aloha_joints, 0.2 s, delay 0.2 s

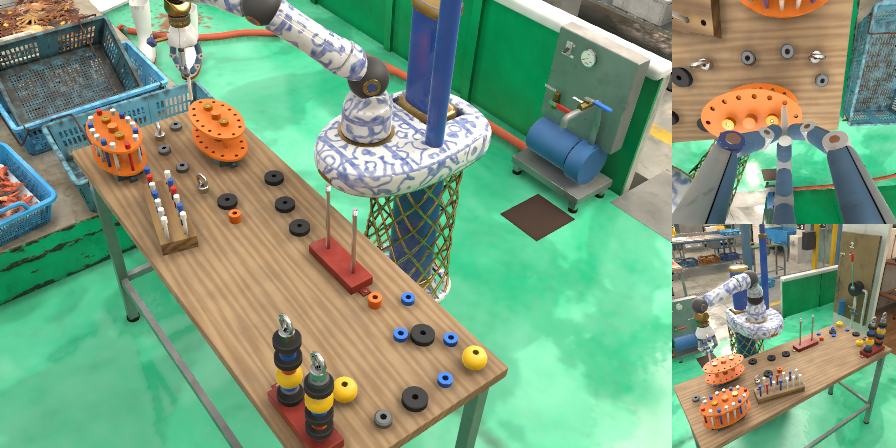R joints 27 49 -53 72 38 77 47, 372 -458 265, 0 0 -100, -58 -82 0, 9, tips 0 -11 146, 11 7 146, -11 7 146. Torso joints 578. Base. Camera 1098 1300 1326, -44 -60 -67, -82 58 1
[0.466, 0.856, -0.930, 1.260, 0.666, 1.337, 0.817, 0.06, 0.000, -0.011, 0.146, 0.011, 0.007, 0.146, -0.011, 0.007, 0.146, 0.578, 0.000, 0.000, 0.000]

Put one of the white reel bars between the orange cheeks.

[0.470, 0.858, -0.929, 1.273, 0.666, 1.316, 0.798, 0.16, 0.000, 0.013, 0.130, -0.019, -0.012, 0.119, 0.020, -0.011, 0.121, 0.578, 0.000, 0.000, 0.000]
